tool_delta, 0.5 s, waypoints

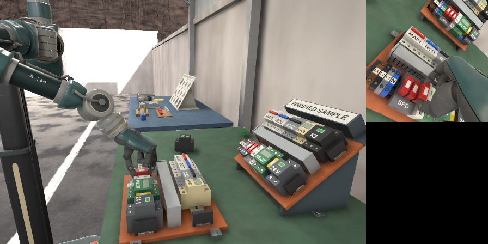R -113 301 572, 0 100 1, 98 0 21, 20, tips 14 21 124, 15 67 125, 7 45 63, -11 43 56, -22 42 51. Base. Camera 390, 0 27 96, 100 0 0

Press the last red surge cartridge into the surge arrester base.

R500500507500500501485t503517496i502484496m500500500r500500500l500500500 B500500500
